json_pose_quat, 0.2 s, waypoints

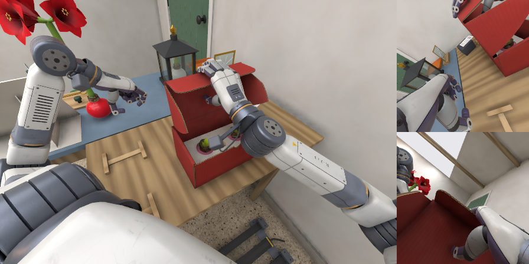R 470 236 1051, 45 80 -39, 19 34 92, 63, tips 15 9 124, 21 87 125, 4 87 126, -13 87 122, -27 87 109. L 344 440 959, 1 0 -100, -94 34 -1, 25, tips 16 -19 107, 17 -75 107, 6 -43 74, -10 -40 66, -21 -39 59. Base. Head 32 47. Camera 117 41 1287, 58 35 -74, 52 -85 0
{"right": {"position": [0.470, 0.236, 1.051], "rotation": [0.140, 0.209, 0.807, 0.534], "gripper": 0.063, "thumb": [0.015, 0.009, 0.124], "index": [0.021, 0.087, 0.125], "middle": [0.004, 0.087, 0.126], "ring": [-0.013, 0.087, 0.122], "little": [-0.027, 0.087, 0.109]}, "left": {"position": [0.344, 0.440, 0.959], "rotation": [0.003, -0.575, 0.818, -0.002], "gripper": 0.025, "thumb": [0.016, -0.019, 0.107], "index": [0.017, -0.075, 0.107], "middle": [0.006, -0.043, 0.074], "ring": [-0.010, -0.040, 0.066], "little": [-0.021, -0.039, 0.059]}, "base": [0.000, 0.000, 0.000], "head": [0.550, 0.828]}

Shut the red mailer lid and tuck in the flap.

{"right": {"position": [0.470, 0.232, 1.052], "rotation": [0.135, 0.218, 0.818, 0.515], "gripper": 0.061, "index": [0.021, 0.085, 0.126], "middle": [0.004, 0.084, 0.125], "ring": [-0.013, 0.085, 0.121], "little": [-0.027, 0.088, 0.109]}, "left": {"position": [0.344, 0.441, 0.959], "thumb": [0.016, -0.019, 0.106], "ring": [-0.010, -0.040, 0.065]}, "head": [0.548, 0.827]}
